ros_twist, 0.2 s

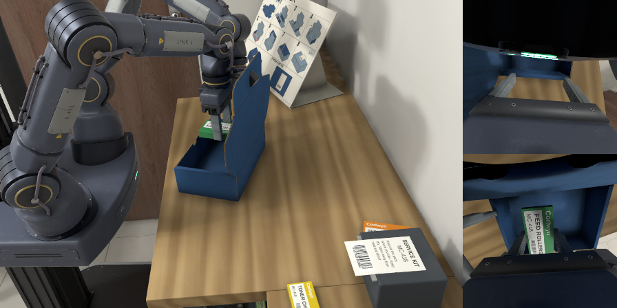R 436 34 952, 0 0 -100, -28 -96 0, 54. L 456 130 934, -7 -26 -96, -96 27 0, 100. Base. Camera 562 -882 1507, -10 82 -56, 99 6 -8

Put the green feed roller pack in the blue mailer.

right_twist: {linear: {x: 0.000, y: 0.000, z: 0.000}, angular: {x: 0.00, y: 0.00, z: 0.00}}
right_gripper: {position: 0.052}
left_twist: {linear: {x: 0.000, y: 0.000, z: 0.000}, angular: {x: 0.00, y: 0.00, z: 0.00}}
left_gripper: {position: 0.100}
cmd_vel: {linear: {x: 0.000, y: 0.000}, angular: {z: 0.00}}
